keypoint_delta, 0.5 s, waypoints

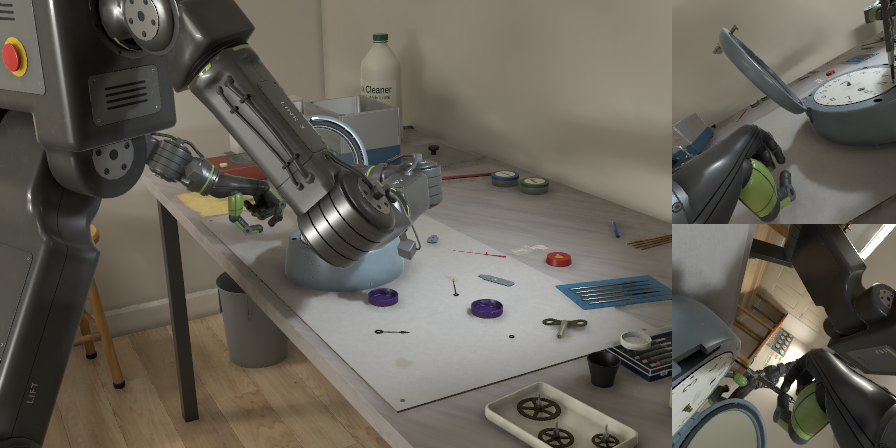R -63 397 1316, -39 11 91, -92 5 -40, 0, tips 18 36 107, 19 52 108, 7 46 63, -10 43 56, -22 42 51. L -151 528 1492, 36 93 -8, -88 31 -37, 3, tips 17 -34 107, 18 -60 107, 6 -43 74, -10 -40 66, -21 -39 59. Base. Camera 554, -1 33 94, 100 4 0

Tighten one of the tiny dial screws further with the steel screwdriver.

R460502491587501512583501526t501512495i504484485r500500499l501499501 L500500500496501498504498501t500500500i500500500m500500499r500500500l500500500
